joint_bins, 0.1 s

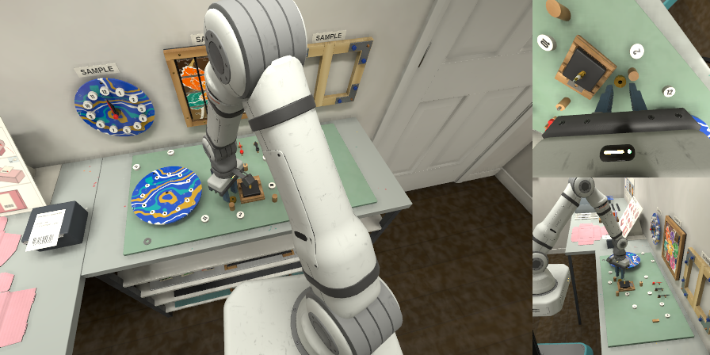R joints -27 36 120 0 24 -25, 462 201 51, 0 0 -100, -78 62 0, 29. Torso joints 525. Base. Head -7 53. Camera -3 141 748, 59 -7 -80, -12 -99 0

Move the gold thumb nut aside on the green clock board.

128 131 128 128 126 128 67 128 128 128 128 128 128
